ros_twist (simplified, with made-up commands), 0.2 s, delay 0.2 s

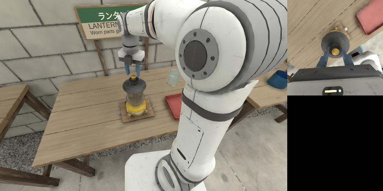R 478 144 325, 0 0 -100, -43 -90 0, 46. Camera 2 141 676, 67 -7 -74, -11 -99 0

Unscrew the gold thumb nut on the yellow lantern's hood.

twist: {linear: {x: -0.001, y: 0.002, z: -0.016}, angular: {x: 0.00, y: 0.00, z: 0.00}}
gripper: {position: 0.046}
